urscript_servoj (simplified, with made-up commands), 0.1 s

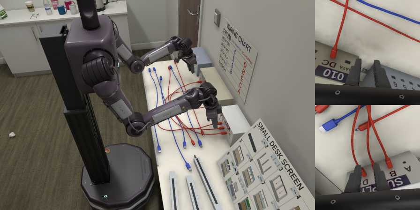R joints 18 4 -7 93 0 -95 26, 582 -214 838, 26 -8 -96, 33 94 1, 23. L joints 26 2 17 83 -66 -96 68, 587 285 840, 26 9 -96, -32 95 0, 23. Torso joints 716. Base. Camera 210 -1009 1699, 8 75 -65, 99 -14 -4
right: servoj([0.3130, 0.0727, -0.1283, 1.6158, -0.0014, -1.6624, 0.4540])
right: rq_move(203)
left: servoj([0.4579, 0.0375, 0.2902, 1.4434, -1.1596, -1.6827, 1.1839])
left: rq_move(203)
set_torso([0.716])
set_base([0.000, 0.000, 0.0000])

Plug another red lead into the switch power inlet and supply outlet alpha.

right: servoj([0.3291, 0.1036, -0.2249, 1.6131, 0.0891, -1.7044, 0.6083])
left: servoj([0.4346, 0.0784, 0.3065, 1.4659, -1.0907, -1.6904, 1.2474])
set_base([0.000, 0.000, -0.0001])
